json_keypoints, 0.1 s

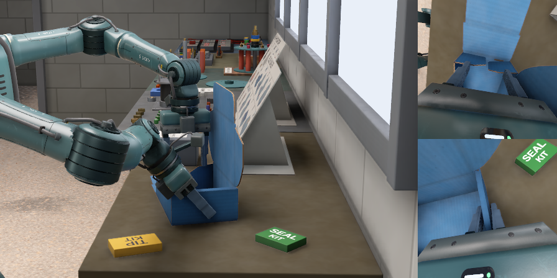R 530 -112 828, 64 -1 -77, 0 -100 2, 18. L 522 92 877, 1 -2 -100, 100 -1 1, 74. Base. Camera 253 -1442 1305, 20 95 -23, 98 -21 0
{"right": {"points": [453.2, -110.8, 920.2, 530.3, -93.5, 827.9, 530.3, -131.1, 828.6]}, "left": {"points": [520.9, 94.3, 996.7, 569.1, 91.4, 877.2, 474.8, 92.6, 876.3]}, "base": [0.0, 0.0, 0.000]}

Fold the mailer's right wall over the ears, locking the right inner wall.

{"right": {"points": [455.2, -113.3, 895.8, 531.9, -93.8, 802.4, 531.4, -141.9, 804.4]}, "left": {"points": [520.3, 96.9, 972.8, 568.2, 95.8, 853.0, 473.3, 97.6, 852.6]}, "base": [0.0, 0.1, 0.000]}
